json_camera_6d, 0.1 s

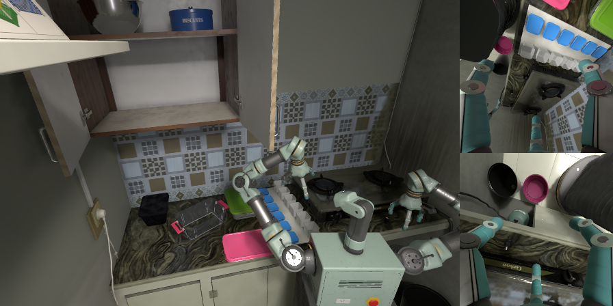R 874 334 1187, 4 90 43, -100 2 6, 118, tips 0 -67 147, 58 34 146, -58 34 146. L 342 148 1145, 28 73 62, -87 -8 48, 142, tips 0 82 147, 71 -41 147, -71 -41 147. Base. Camera 1864, -4 -90 -43
{"right": {"position": [0.874, 0.334, 1.187], "rotation": [-0.044, 0.430, -0.902, -0.998, 0.019, 0.058], "gripper": 0.118, "thumb": [0.000, -0.067, 0.147], "index": [0.058, 0.034, 0.146], "middle": [-0.058, 0.034, 0.146]}, "left": {"position": [0.342, 0.148, 1.145], "rotation": [-0.405, 0.677, -0.615, -0.871, -0.082, 0.484], "gripper": 0.142, "thumb": [0.000, 0.082, 0.147], "index": [0.071, -0.041, 0.147], "middle": [-0.071, -0.041, 0.147]}, "base": [0.000, 0.000, 0.000]}

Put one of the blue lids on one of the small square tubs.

{"right": {"position": [0.874, 0.334, 1.188], "rotation": [-0.044, 0.430, -0.902, -0.998, 0.020, 0.058], "gripper": 0.118, "thumb": [0.000, -0.068, 0.146], "index": [0.058, 0.033, 0.146], "middle": [-0.058, 0.033, 0.146]}, "left": {"position": [0.332, 0.204, 1.194], "rotation": [-0.637, 0.565, -0.525, -0.761, -0.350, 0.547], "gripper": 0.142, "thumb": [0.000, 0.082, 0.147], "index": [0.071, -0.041, 0.147], "middle": [-0.071, -0.041, 0.147]}, "base": [0.000, 0.000, 0.000]}
